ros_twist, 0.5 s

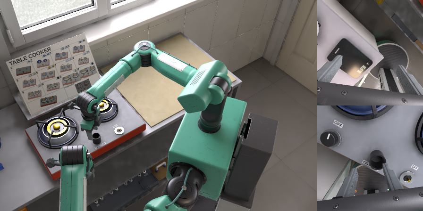R 569 -23 158, 0 0 -100, 12 -99 0, 51. L 406 311 322, 0 0 -100, 0 -100 0, 110. Base. Camera -18 764 1428, 22 -63 -75, -93 -36 3

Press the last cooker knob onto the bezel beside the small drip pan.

right_twist: {linear: {x: -0.121, y: -0.205, z: -0.011}, angular: {x: -0.01, y: -0.01, z: -0.34}}
right_gripper: {position: 0.051}
left_twist: {linear: {x: 0.000, y: 0.000, z: 0.000}, angular: {x: 0.00, y: 0.00, z: 0.00}}
left_gripper: {position: 0.110}
cmd_vel: {linear: {x: 0.000, y: 0.000}, angular: {z: 0.000}}
